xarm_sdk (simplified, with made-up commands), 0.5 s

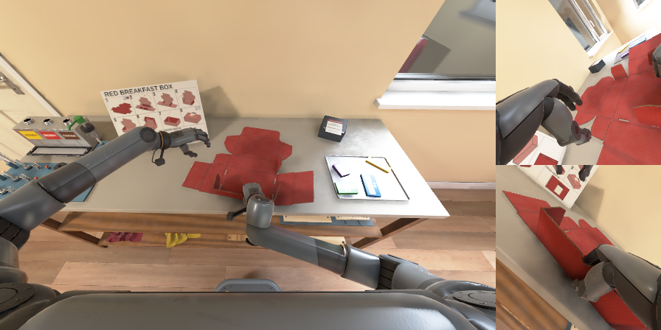R 451 -4 19, 11 1 -99, 99 12 11, 0, tips 17 42 121, 25 59 123, 6 53 123, -13 54 120. L 617 193 146, 24 -33 -91, -54 74 -41, 50, tips 17 -14 124, 27 -80 125, 6 -80 125, -16 -81 121. Base. Head 0 52. Camera 124 0 669, 62 0 -79, 0 -100 0
right.set_servo_cartesian([450.7, -4.2, 18.9, 173.7, 0.2, 96.7])
right.set_gripper_position(0)
right.move_thumb(17.5, 42.0, 120.5)
right.move_index(24.6, 58.5, 123.2)
right.move_middle(5.6, 53.1, 123.1)
right.move_ring(-13.2, 53.6, 120.4)
left.set_servo_cartesian([617.3, 193.3, 146.4, -155.8, 0.2, -143.9])
left.set_gripper_position(439)
left.move_thumb(16.7, -13.7, 123.5)
left.move_index(26.5, -79.7, 124.7)
left.move_middle(5.6, -79.7, 125.0)
left.move_ring(-15.6, -80.6, 120.8)
base.move(0.0, 0.0, 0.0)
head.move(-0.1, 52.0)

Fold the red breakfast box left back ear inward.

right.set_servo_cartesian([450.7, -3.9, 29.9, 174.3, 0.1, 101.8])
right.move_thumb(20.3, 66.3, 108.1)
right.move_index(22.6, 36.5, 113.2)
right.move_middle(5.6, 40.1, 117.1)
right.move_ring(-13.2, 52.6, 120.4)
left.set_servo_cartesian([618.0, 193.5, 145.9, -155.8, 0.1, -143.9])
left.set_gripper_position(441)
left.move_thumb(16.8, -13.0, 123.6)
left.move_index(26.6, -79.5, 124.7)
left.move_middle(5.6, -79.6, 125.0)
left.move_ring(-15.8, -80.7, 120.8)
